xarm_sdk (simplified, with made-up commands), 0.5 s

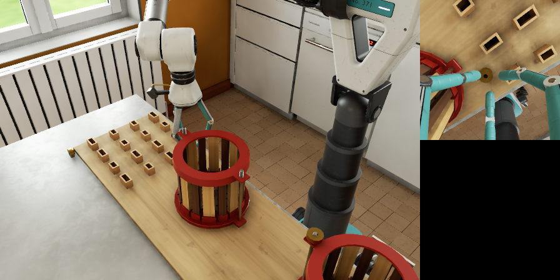R 449 -221 972, -1 3 -100, -91 -41 -1, 32, tips 0 -23 199, 19 11 198, -19 11 199. Base. Camera 906 454 1635, -48 -61 -62, -78 63 -2
arm.set_servo_cartesian([448.6, -220.7, 971.8, -179.6, 1.9, -65.8])
arm.set_gripper_position(158)
arm.move_thumb(0.0, -23.4, 198.9)
arm.move_index(19.3, 11.1, 198.4)
arm.move_middle(-19.2, 11.2, 198.6)
base.move(0.0, 0.0, 0.0)

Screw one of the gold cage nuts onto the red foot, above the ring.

arm.set_servo_cartesian([448.7, -214.1, 953.5, -179.4, 2.0, -66.0])
arm.set_gripper_position(185)
arm.move_thumb(0.0, -25.5, 199.7)
arm.move_index(21.7, 12.7, 199.1)
arm.move_middle(-22.1, 13.1, 199.3)
base.move(0.1, 0.0, 0.0)
